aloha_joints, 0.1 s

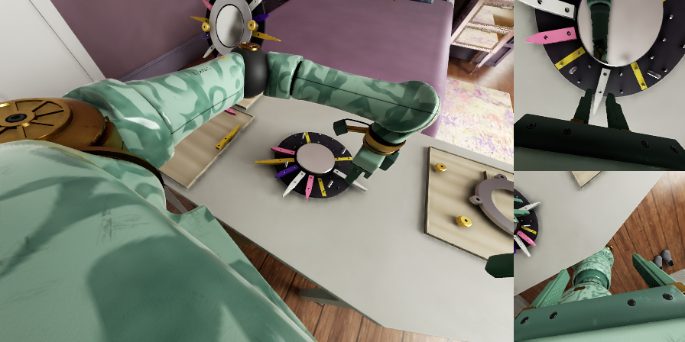R joints 122 43 -73 129 -110 129 -136, 384 -155 256, 0 0 -100, 0 -100 0, 110. L joints 96 22 -86 91 115 -109 22, 550 71 44, 0 0 -100, 99 14 0, 24. Torso joints 172. Base. Head 48 57. Camera 193 52 455, 36 40 -84, 74 -67 0
[1.676, 0.377, -1.507, 1.584, 2.011, -1.903, 0.381, 0.22, 2.131, 0.746, -1.283, 2.249, -1.927, 2.259, -2.371, 1.00, 0.172, 0.000, 0.000, 0.000, 0.835, 0.996]

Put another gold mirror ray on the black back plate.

[1.746, 0.457, -1.523, 1.674, 2.087, -1.916, 0.531, 0.22, 2.131, 0.744, -1.283, 2.249, -1.927, 2.259, -2.370, 1.00, 0.173, 0.000, 0.000, 0.000, 0.835, 0.996]
